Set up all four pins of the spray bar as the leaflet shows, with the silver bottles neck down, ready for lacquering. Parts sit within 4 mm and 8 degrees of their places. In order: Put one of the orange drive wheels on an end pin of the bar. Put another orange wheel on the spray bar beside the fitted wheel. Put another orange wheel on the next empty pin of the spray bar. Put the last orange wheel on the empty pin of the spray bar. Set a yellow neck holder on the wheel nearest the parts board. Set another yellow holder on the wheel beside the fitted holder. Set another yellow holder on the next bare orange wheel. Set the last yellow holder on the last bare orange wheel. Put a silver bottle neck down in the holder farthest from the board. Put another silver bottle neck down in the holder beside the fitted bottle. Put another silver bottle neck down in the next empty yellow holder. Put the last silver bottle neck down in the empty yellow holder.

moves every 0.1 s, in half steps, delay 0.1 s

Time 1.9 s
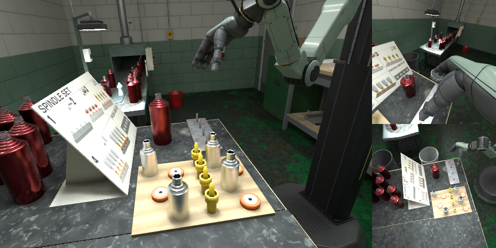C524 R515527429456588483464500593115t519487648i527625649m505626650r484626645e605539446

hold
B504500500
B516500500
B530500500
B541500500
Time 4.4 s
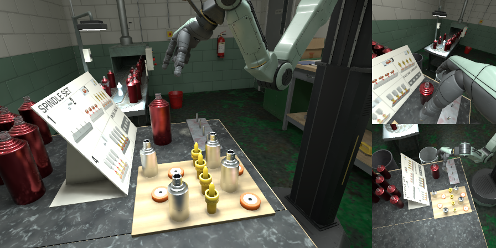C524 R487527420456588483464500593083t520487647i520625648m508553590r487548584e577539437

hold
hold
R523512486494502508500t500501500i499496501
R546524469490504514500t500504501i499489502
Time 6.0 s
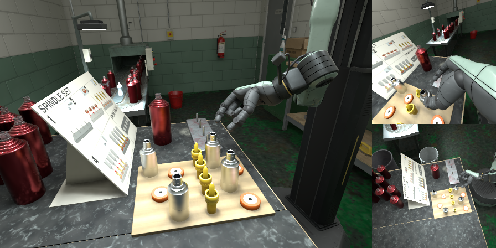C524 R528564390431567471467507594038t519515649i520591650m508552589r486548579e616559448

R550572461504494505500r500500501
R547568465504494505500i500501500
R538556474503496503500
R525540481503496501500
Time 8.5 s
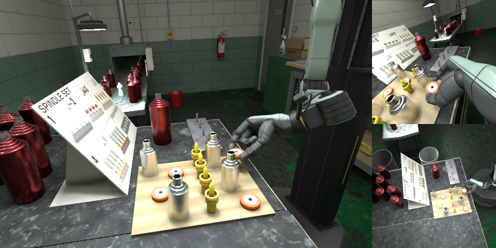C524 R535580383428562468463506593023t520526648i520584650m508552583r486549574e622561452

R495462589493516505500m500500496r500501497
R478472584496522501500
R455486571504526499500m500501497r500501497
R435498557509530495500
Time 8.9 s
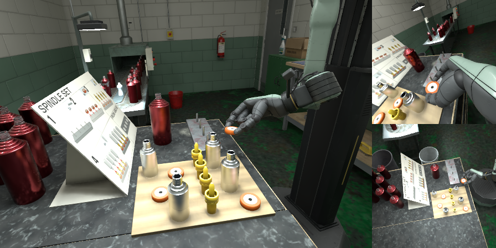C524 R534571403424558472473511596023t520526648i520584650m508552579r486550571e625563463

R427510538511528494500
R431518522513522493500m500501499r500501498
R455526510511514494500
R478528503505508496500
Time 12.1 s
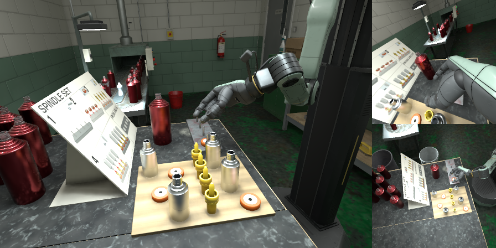C524 R508559400425559469473515595037t519518649i519595650m508553589r486549580e612559450

R457454437503466503500
R456474435507464502500
R456492435513466500500
R459508436516468497500
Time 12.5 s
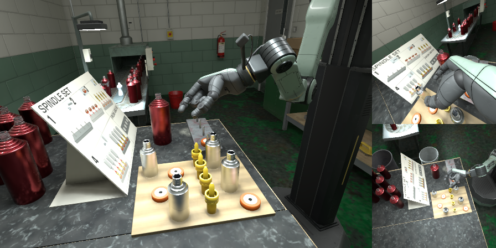C524 R499550385434559453449511585037t519518649i519595650m508553589r486549580e606556445

R460524440517470494500
R461540442518472492500
R463552443520472491500
R464562445519472489500
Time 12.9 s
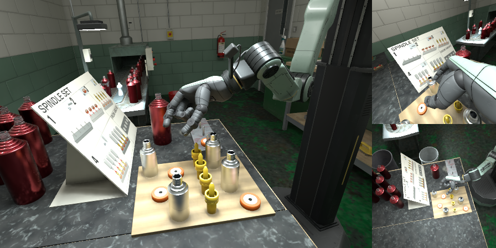C524 R491556371449569449431503573037t519518649i519595650m508553589r486549580e599552439

R465570449521476486500
R468574452522478484500
R472574457519480483500
R479560469516484486500
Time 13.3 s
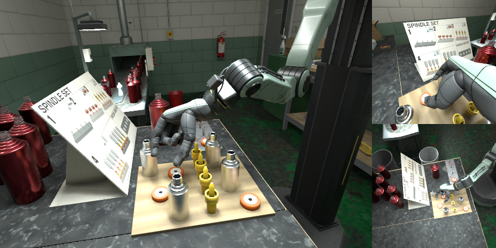C524 R484572359466581453419500559037t519518649i519595650m508553589r486549580e591545433

R487542481513490489500
R495522491506496494500
hold
hold
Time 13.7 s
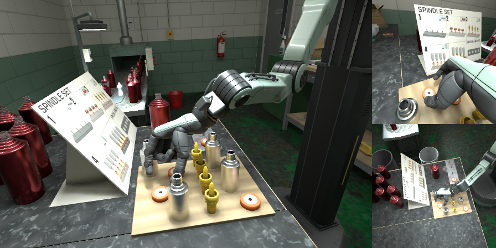C524 R482579356474587457416502554037t519518649i519595650m508553589r486549580e585539428

hold
R500502500
R499510498
R498526494
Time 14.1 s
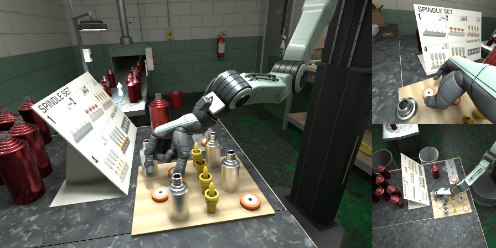C524 R482580356474587457416502554037t519518649i519595650m508553589r486549580e585539428

R497534492t500501500i501498500
R497536492t500505500i501494500m500500499r500500499
R495532493t500503500i500497500m499500500r500500501
R496526495t500504500i500495500
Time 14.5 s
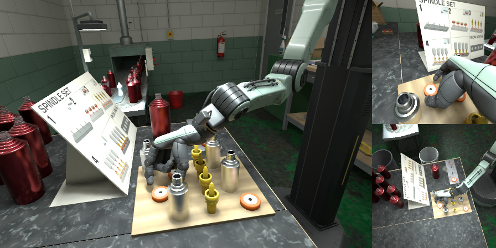C524 R481587354474587457416502554032t519521649i520591650m508553589r486549579e584538427

R499518496t500504500i500495500m500500501r500500501
Ri500495500
Rt500504500i500495500
Ri500495499r500500499
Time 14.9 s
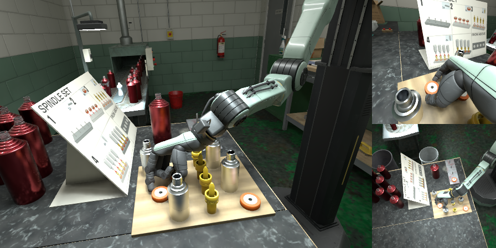C524 R481590353474587457416502554027t519524649i520587650m508553590r486549580e583537426

Rt501512498i501487497m500500497r500500497
R500482500t502521495i503479494m500499496r500500496
R499452503t502524494i503477494
R501430510498496501500t502525494i504477494m500500496r500500496
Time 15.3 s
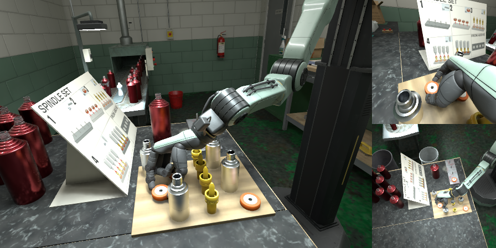C524 R481587353474587457416502554024t520526648i520584649m508552587r486549577e584537426

R508420523496492499500m500500496
R512420534494490500500m500500496r500500497
R516430547494486500500i503477494m500500496r500501497
R522442556496482499500
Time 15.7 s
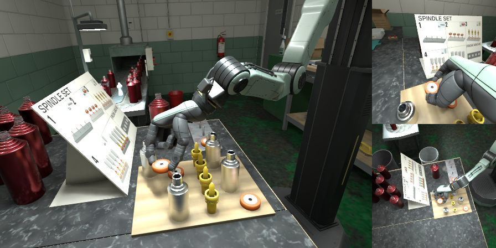C524 R483570359477585452413503549023t519526648i521584650m508552582r486549573e585541431

R524448568496476499500m500500496r500501497
R528452581497468499500
R534462590500464500500m500501497r500501497
R534472590503462501500
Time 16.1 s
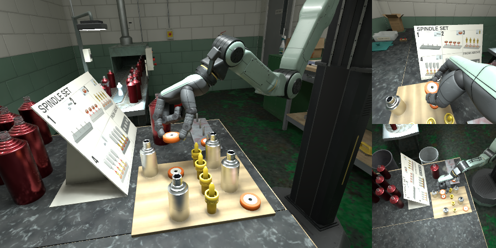C524 R489559375487584447405504530023t519526648i520584650m508552577r486550570e589549443

R532482586505462502500
R530490581507462502500t503524494m500501499r500501499
R530500579507462502500
R528508579507464502500
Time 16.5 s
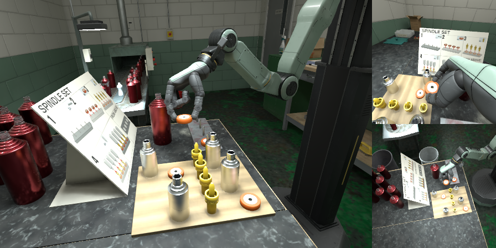C524 R497555393500586449400501502024t519526648i520584650m508554576r486551568e592554456

R528518581507464502500
R530524579506462500500
R530534579506462498500
R530542579503462497500
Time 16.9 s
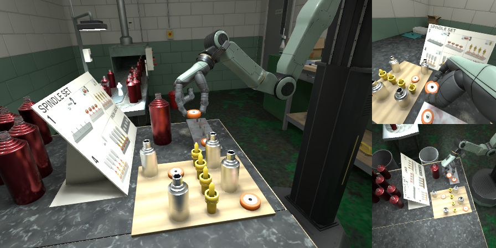C524 R504559411512588455403500474024t519526648i520585650m508554576r486552567e595557466

R529552577499464496500
R526554574496468495500
R520552557496476495500
R511548532497486497500
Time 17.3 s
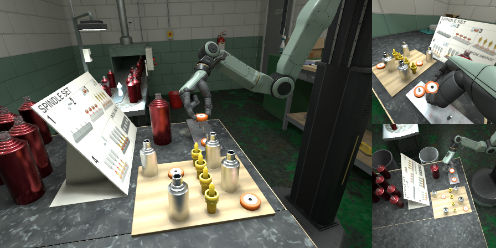C524 R511571428525587458413501450024t519526648i520585650m508554576r486552567e598559474

R505534513499494498500
R501514502
R500502500
R500500500
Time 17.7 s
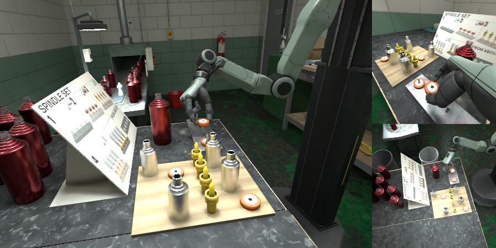C524 R512576430528587459416502446024t519526648i520585650m508554576r486552567e599559475

hold
R500504500
R503510501499500503500
R503516501
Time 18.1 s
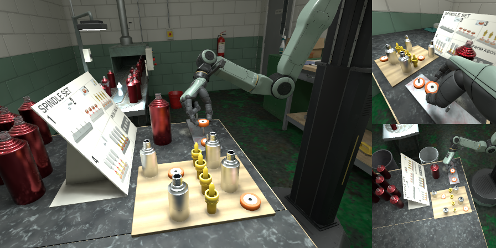C524 R512577431528587459416502446024t519526648i520585650m508554576r486552567e599559475

R503522501
R500528500
R500534500t503522495i502478495
R500534500t501511498i501489498
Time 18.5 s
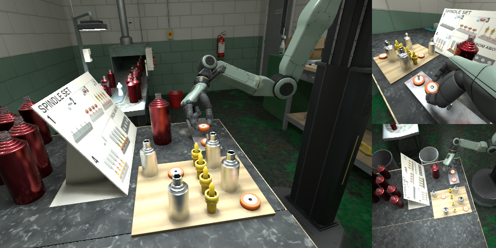C524 R512583431527587458416501446024t520526648i520585650m508554576r486552567e602560476

R500532500t499500500i501500500
R500522500t500499500i501500500
Ri501500500
Rt500499500i500501500
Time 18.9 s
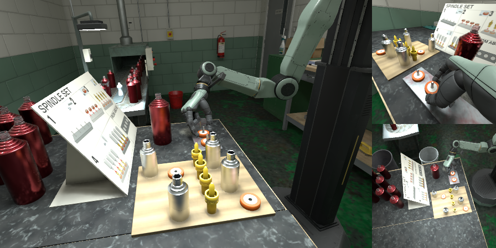C524 R512588431527587458416501446027t519524648i520586650m508554576r486552567e603560476

hold
Rt500496500i500504500
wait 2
R500496500t500499500m500499505r500498504
R499470498i499501500m500498508r500497507
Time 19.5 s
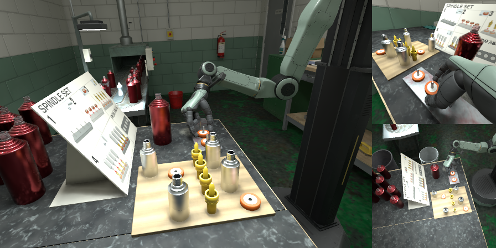C524 R512588431527587458416501446033t519520648i521590650m508554576r486552567e603560476

R498440494502504499500t500499500i499502500m500498509r500497508
R491428480506512500500t500498500i499503500m500500507r500499507
R486428460510520499500m500501506r500500505
R482436449511528496500i500502500
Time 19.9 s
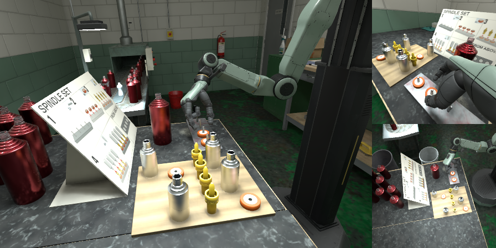C524 R511578429525588459413502450034t519519648i520592650m508552585r486548576e601560475

R478448444511534496500r500500502
R479458446509536495500
R482468449505536496500
R480476450503536497500
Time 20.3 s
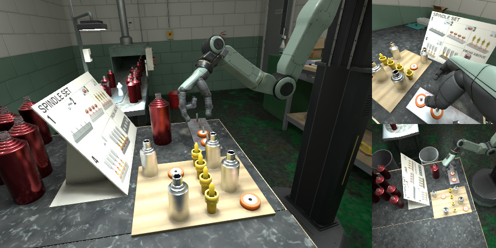C524 R507566417519590461404508473036t519518648i520594650m508553589r486548580e596558468

R481482452502536495500
R483488451502536495500
R483496451502536495500
R484502453502536495500
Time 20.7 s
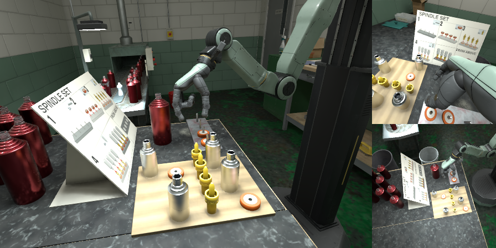C524 R502562406511591459401512501036t519518648i520594650m508553589r486548580e593555460

R484506453502536495500
R484512453503536497500
R484518453506538498500
R484522453508536499500
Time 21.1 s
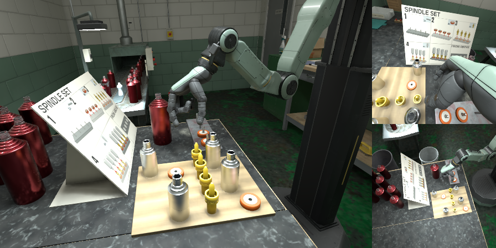C524 R498563395503591459406516529036t519518648i520594650m508553589r486548580e590552451

R484528453508536499500
R484534453513536500500
R484536453515532499500
R485536457517528500500
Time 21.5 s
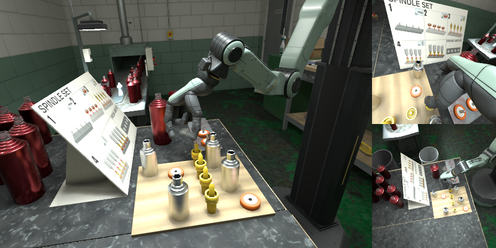C524 R494569385493594466418514556036t519518648i520594650m508553589r486548580e587547440

R487534462519524500500
R491528467519520500500
R491522475516514498500
R495514487512506498500
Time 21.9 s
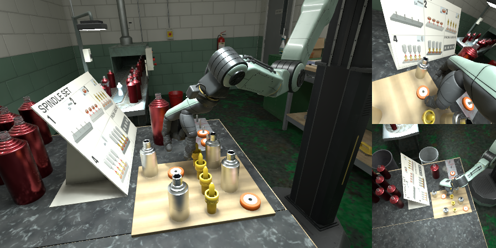C524 R491577377488598482430505571036t519518648i520594650m508553589r486548580e583538428

R499506496
R500502500500500500500
R501498502
hold
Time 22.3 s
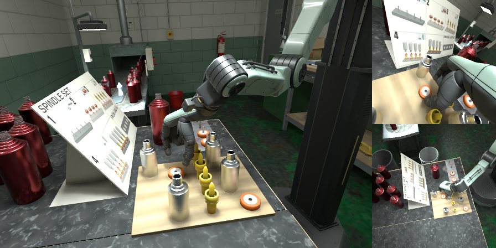C524 R490579375489599487432502574036t519518648i520594650m508553589r486548580e581534424

R500500500
R499512498
R497526497
R496534495t500503500i500498500
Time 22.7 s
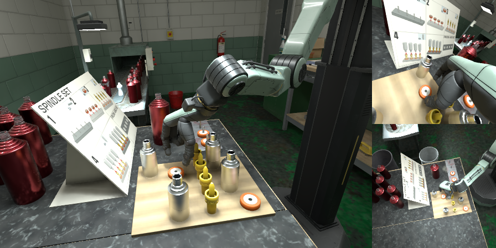C524 R490580375489598487432502574036t519518648i520594650m508553589r486548580e581534424

R496536495t500507500i500494500m500500498r500500498
R496532495t500503500i500497500m500500501r500501500
R497526497t500504500i500495500r500500501
R497516499t500503500i500495500r500500501
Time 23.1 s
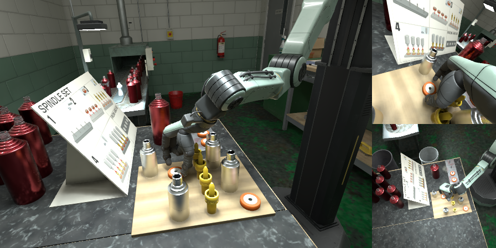C524 R489588374489599487432502574030t519523649i520590650m508553588r486548579e580533423

R500508500i500495500
Rt500499500i500495500
Rt501505499i501494499m500500499r500500499
Rt501515498i502485497m500500496r500500497
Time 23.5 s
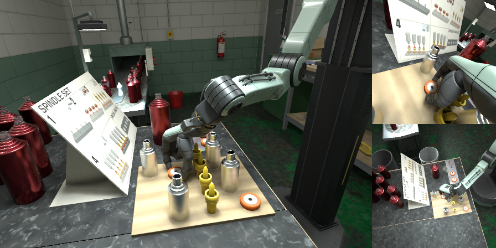C524 R489590374489598487432502574027t519524649i520586650m508553590r486548580e580533423

R500482500t502524495i503478494r500500496
R501450502498500501500t502524495i503478494m500500496
R503432514497500503500t502525494i503476494m500500496r500500497
R508432529494500506500m500500496r500500497
